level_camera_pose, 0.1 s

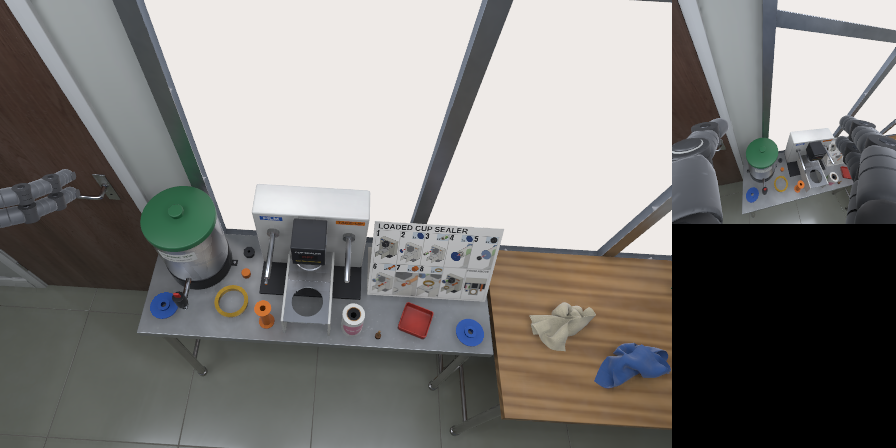R -475 594 423, 30 44 84, 95 -8 -30, 147, tips 0 -86 177, 15 84 179, -15 84 179. Base. Camera 1550, 2 86 50, 100 -3 0
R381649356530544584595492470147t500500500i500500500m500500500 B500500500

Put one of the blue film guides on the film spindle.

R391655357526550583594505467130t500510499i500490499m500490499
